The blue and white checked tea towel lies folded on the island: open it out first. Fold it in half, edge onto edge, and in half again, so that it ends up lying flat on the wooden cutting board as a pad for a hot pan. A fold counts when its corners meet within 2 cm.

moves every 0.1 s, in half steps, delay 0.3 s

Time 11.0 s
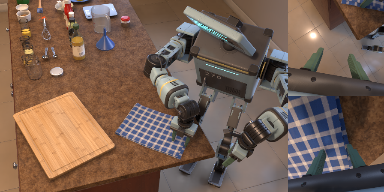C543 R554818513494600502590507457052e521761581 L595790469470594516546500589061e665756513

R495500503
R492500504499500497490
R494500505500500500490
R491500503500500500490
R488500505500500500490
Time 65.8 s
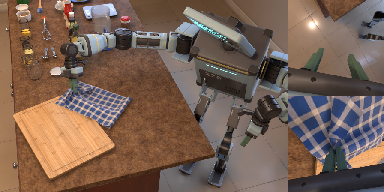C543 R422810583508589454585470457005e480771653 L617787493482598510547500588060e696752516

R485500508514500523500
R482500511514500523513
R477496512511500518500
R475498513507500513500
R472498514
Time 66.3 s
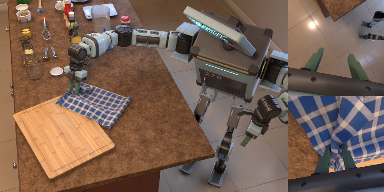C543 R420811584485594469589499454030e480769658 L617787493482598510547500588060e696752516

R469498518501500503500
R470498516
R472498516
R477494514
R482488511500500500503
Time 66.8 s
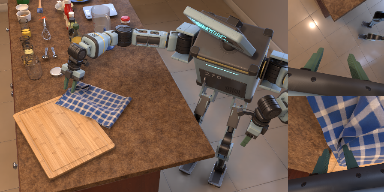C543 R413810588475593474588511454034e480769657 L617787493482598510547500588060e696752516

R490476505497500495500
R497464501497500491514
R508456494500500485500
R513458492506502481500
R511474493
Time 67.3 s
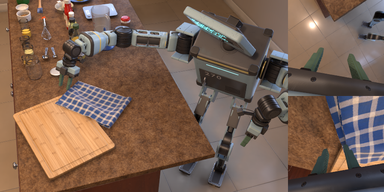C543 R407807591477594474588509454037e480768653 L617787493482598510547500588060e696752516

R505492497501500496500
hold
R497502501
hold
R501500498 L501500498
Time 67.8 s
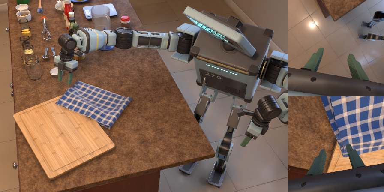C543 R409799590487596476589500454049e482763642 L617787493482598510547500588060e696752516

hold
hold
R510500480494506506500e495504536
R522502457486512512503e493512563
R531510441476518516500e496518572
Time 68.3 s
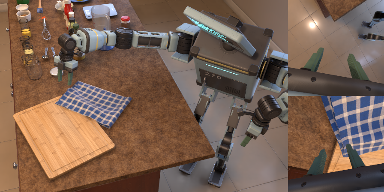C543 R409799590487596475589500454049e482763642 L617787493482598510547500588060e696752516

R533516431471522518500e497526562
R530524426471522520500e499522542
R523530428473518519500e497520524
R514538448481512513500
R507542471487508507500
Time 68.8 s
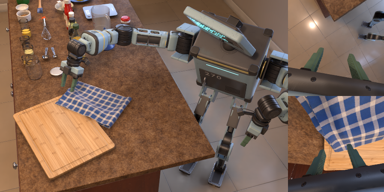C543 R415801578472589464582502443052e481767656 L617787493482598510547500588060e696752516

R502534488
R499522497497502501500
hold
hold
R500506500
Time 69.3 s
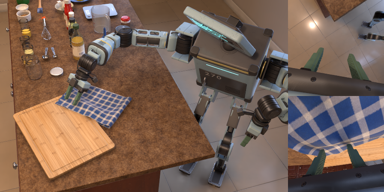C543 R419811566459579454575500434052e480771659 L617787493482598510547500588060e696752516

hold
R497506501
R485504500
R473504498
R460504494
R451504495
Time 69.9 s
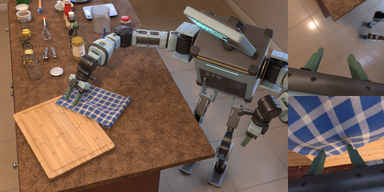C543 R419811566459578453575500433052e480772659 L617787493482598510547500588060e696752516

R447504494
R447504494
R455504496502500501500
R465504497
R479504500
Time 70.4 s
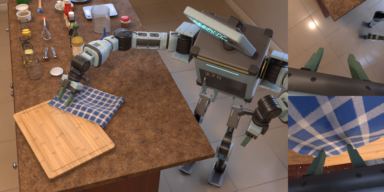C543 R409811564459578453575500433052e480772650 L617787493482598510547500588060e696752516

hold
hold
hold
hold
hold
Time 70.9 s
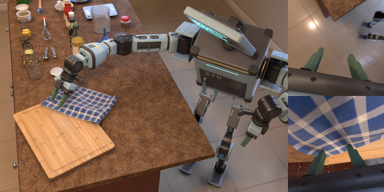C543 R402811563459579454575500434052e481772642 L617787493482598510547500588060e696752516

R496504492500506500500
R494504486499512502500
R497502478499518502500
R498502472499524502500
R503504465499526502500e509488465
R507502464499524502500
R510502463499524502500
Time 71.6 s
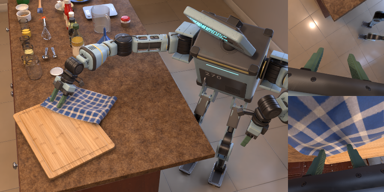C543 R401811561454578457569500428052e481772639 L617787493482598510547500588060e696752516

R512504462499526502500
R518502457500526500500
R521502454500524500500
R520504458500520500500
R519500468501516498518
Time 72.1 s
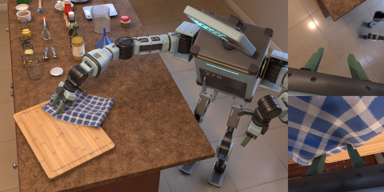C543 R403811552444576467550500414052e484770629 L617787493482598510547500588060e696751516

R517478486501510498500
R522456497501502498531
R548458501503488497500
R580474494504474495512e479476567 Le500502500
R595488484502474492500e484480556
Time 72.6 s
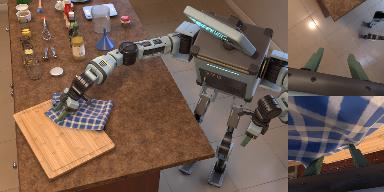C543 R408810543440577477535500406069e488768617 L617787493482598510547500588060e696751516

R602496478502478492504
R591498477504482495500
R571500481503486497500
R542500488
hold
